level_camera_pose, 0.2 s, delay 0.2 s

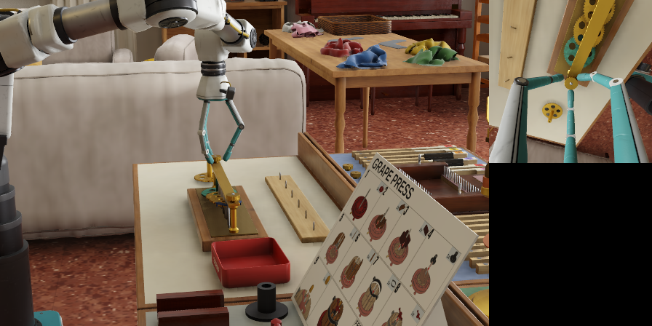R -79 502 1928, 0 100 0, -100 0 -1, 33, tips 0 -23 199, 20 11 200, -20 12 199. Camera 616, 0 26 97, 100 2 0
R480626732500600500400500499033t500500500i500500500m500500500

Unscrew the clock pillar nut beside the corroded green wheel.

R480625732500600500450500587033t500501499i500499500
